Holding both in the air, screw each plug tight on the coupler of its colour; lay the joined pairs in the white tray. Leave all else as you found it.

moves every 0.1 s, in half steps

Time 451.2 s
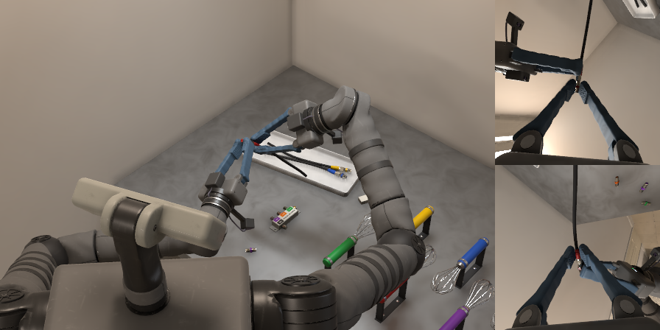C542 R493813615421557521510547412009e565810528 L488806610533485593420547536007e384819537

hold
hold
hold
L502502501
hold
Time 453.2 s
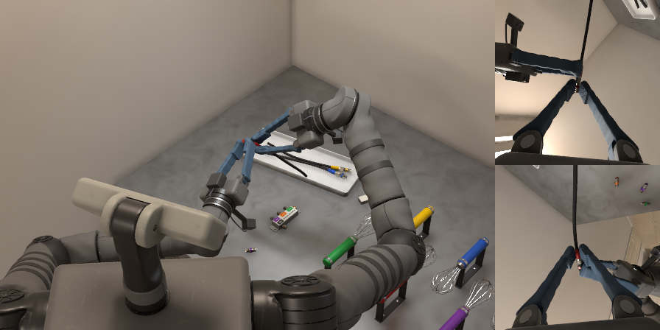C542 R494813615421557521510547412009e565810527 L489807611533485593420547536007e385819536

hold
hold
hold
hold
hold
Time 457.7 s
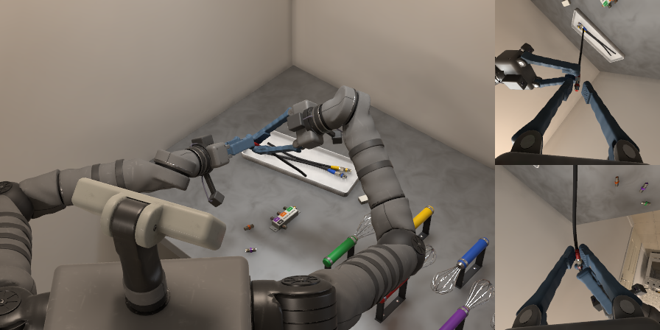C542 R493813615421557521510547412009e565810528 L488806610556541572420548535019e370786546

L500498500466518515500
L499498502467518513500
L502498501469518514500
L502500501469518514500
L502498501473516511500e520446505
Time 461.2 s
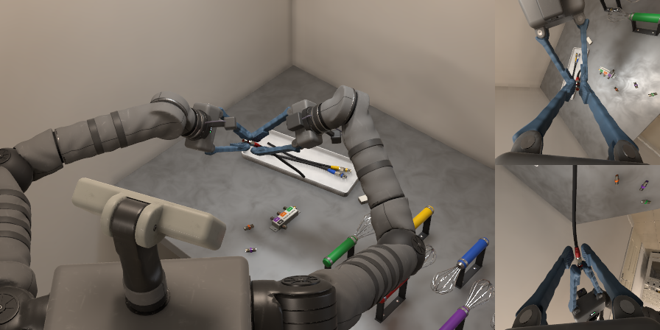C542 R493812614421557521510547412017e565810528 L489806611559568544470569434008e374768549

R489492495 L500500500543550531500
hold
hold
hold
hold
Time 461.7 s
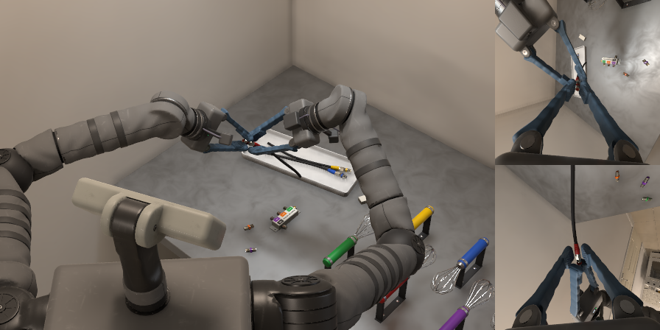C542 R491811614421557521510547412017e565810528 L489806611560568543448573456008e374768549

hold
R500500500500500500483
hold
hold
hold
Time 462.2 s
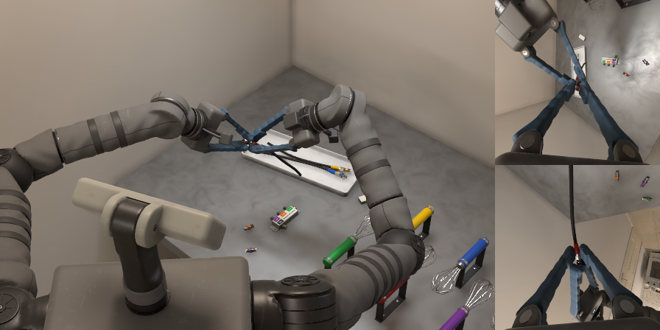C542 R491811614421557521510547412010e565810528 L489806611560568543448573456008e374768549

L500500500504502502500
L500500500523526517500
L500500500551558537500
L500500500576584555500
L500500500589600564500
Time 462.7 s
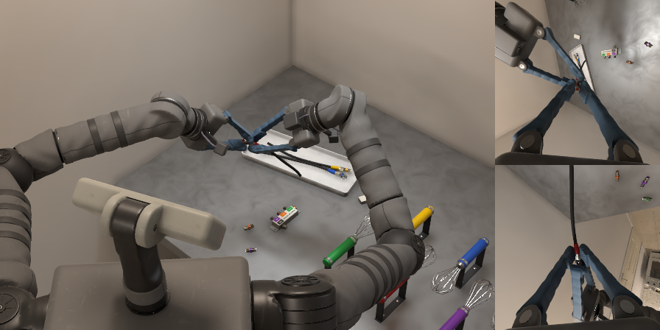C542 R491811614421557521510547412010e565810528 L489806611559568543431571484008e374768549

L500500500595606566500e498494499
L500500500594608568500
L500500500596608569500
L500500500596608569500
L500500500596608569500
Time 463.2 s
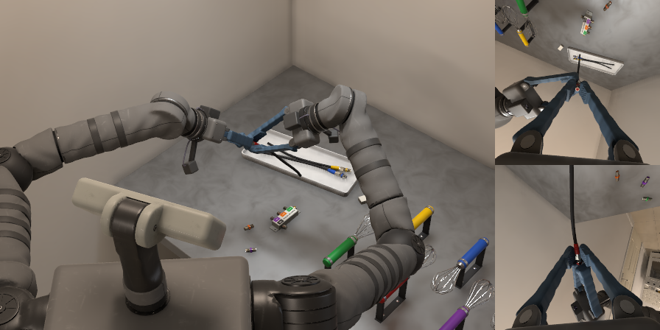C542 R491811614421557521510547412010e565810528 L489806611559568543430517569008e374767548

L500500500596608569500
L500500500596608569500
L500500500598610570500
L500500500598610570500
L500500500596610569500
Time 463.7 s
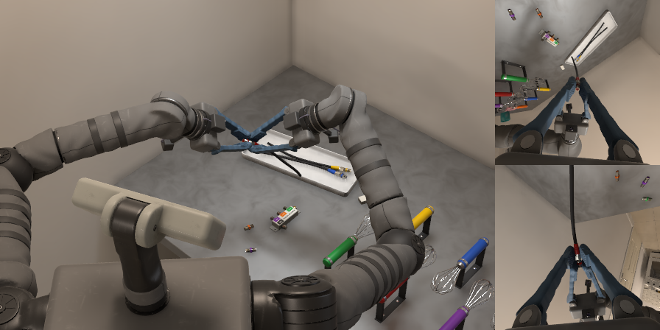C542 R491811614421557521510547412010e565810528 L489806611559568543501445584008e374767549

L500500500597608567500e498494499
L500500500597608567500
L500500500597608567500
L500500500596608569500
L500500500596608569500
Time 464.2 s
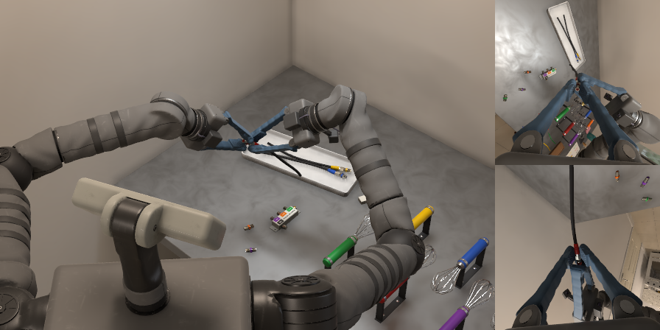C542 R491811614421557521510547412010e565810528 L489806611559568543571430511008e374767548

L500500500598610570500
L500500500598610570500
L500500500596610569500
L500500500596608569500
L500500500595606566500
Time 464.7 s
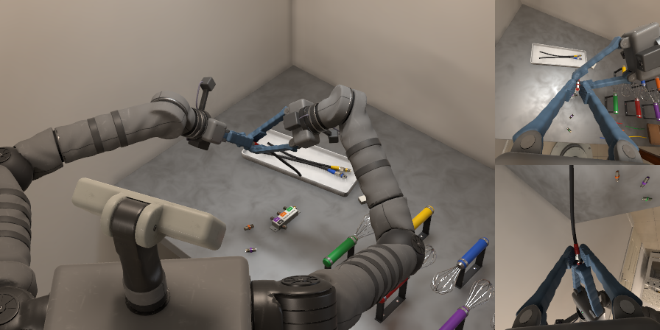C542 R491811614421557521510547412010e565810528 L489806611559568543567488427008e374767549

L500500500573584552500
L500500500545552532500
hold
hold
hold
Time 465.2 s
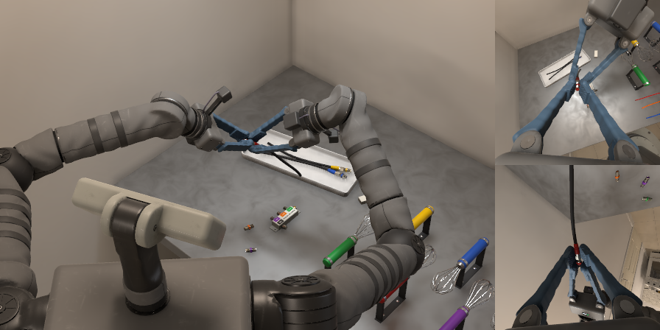C542 R491811614421557521510547412010e565810528 L489806611559568543534527410008e374767549

hold
L500500500498498499510
L500500500492490494509
L500500500467462476500e498494499
L500500500441432457500e498494499
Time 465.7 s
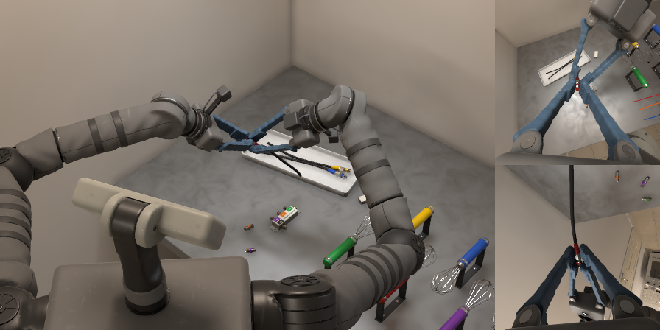C542 R491811614421557521510547412010e565810528 L489806611559568543540522411008e374767549

L498500499419408442500e498496499
L500500500409396435500e498498499
L500500500404392431500e498500499
L500500500402390430500
L500500500402390430500
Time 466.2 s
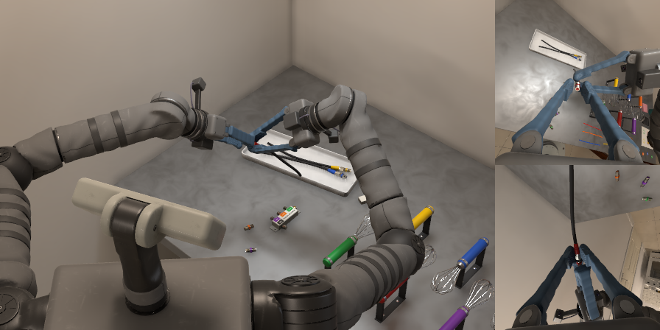C542 R491811614421557521510547412010e565810528 L489806611559568543580455461017e374767548

L500500500402390430500
L500500500402390430500
L500500500402390430500
L500500500402390430500
L500500500402390430500
